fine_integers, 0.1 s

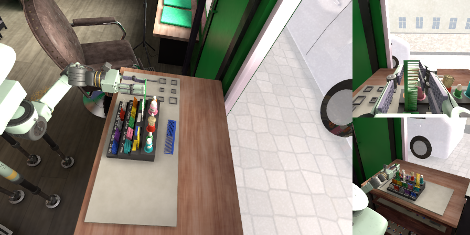R 696 126 208, 100 1 0, 1 -100 1, 35. Base. Camera 767 -429 798, 11 57 -81, 99 4 16
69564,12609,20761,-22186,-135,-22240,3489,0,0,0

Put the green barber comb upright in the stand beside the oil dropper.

69564,12609,20261,-22192,-139,-22235,2793,-7,4,3
